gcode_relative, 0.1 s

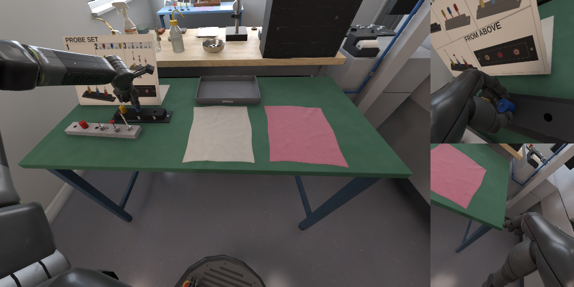R 375 -404 1014, 0 0 -100, 100 0 0, 96, tips 15 -12 123, 21 106 124, 4 106 125, -13 107 122, -28 104 102. L 589 534 879, 0 0 -100, -62 -78 0, 17, tips 15 -30 124, 24 -62 126, 6 -62 125, -10 -43 56, -22 -42 51. Base. Camera 133 25 1294, 62 22 -75, 29 -96 -4

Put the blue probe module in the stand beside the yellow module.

T2 G91 G1 X0.6 Y0.2 Z-2.5 A0.0 B0.0 C0.0 S2.2
